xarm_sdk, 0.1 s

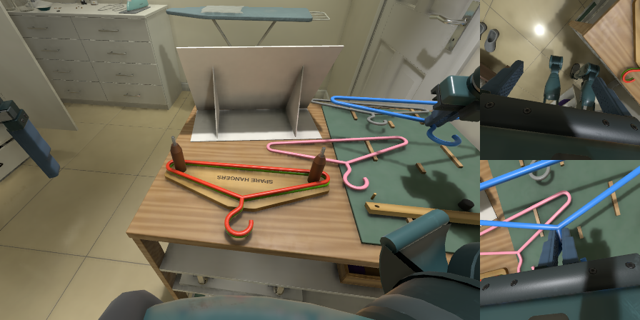R 311 -611 157, 39 -28 -88, -57 -82 1, 8. L 380 165 239, 0 0 -100, 0 -100 0, 110. Base. Head -24 43. Camera 105 -34 432, 67 -30 -68, -41 -91 0
right.set_servo_cartesian([311.4, -611.0, 157.4, 179.5, -28.6, -34.7])
right.set_gripper_position(63)
left.set_servo_cartesian([380.2, 164.8, 238.9, 180.0, -0.1, 0.1])
left.set_gripper_position(850)
base.move(0.0, 0.0, 0.0)
head.move(-24.0, 43.1)

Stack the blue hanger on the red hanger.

right.set_servo_cartesian([303.7, -556.3, 165.3, 179.8, -30.1, -33.8])
right.set_gripper_position(2)
left.set_servo_cartesian([380.4, 164.7, 238.2, 180.0, -0.1, 0.1])
head.move(-23.9, 43.1)
